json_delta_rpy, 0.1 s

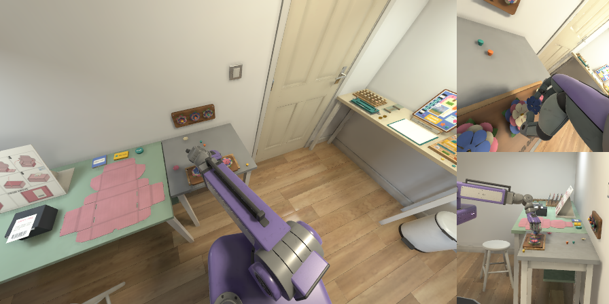R 577 168 64, 0 0 -100, 69 -72 1, 13, tips 17 24 104, 17 70 106, 7 35 84, -9 31 76, -18 32 69. Base. Camera 31 160 816, 63 -10 -77, -15 -99 0

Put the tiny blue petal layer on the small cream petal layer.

{"arm": {"position": {"x": -1.1, "y": 1.1, "z": -0.1}, "rotation": {"roll": 0.1, "pitch": 0.0, "yaw": -0.7}, "grip": 0.13}}
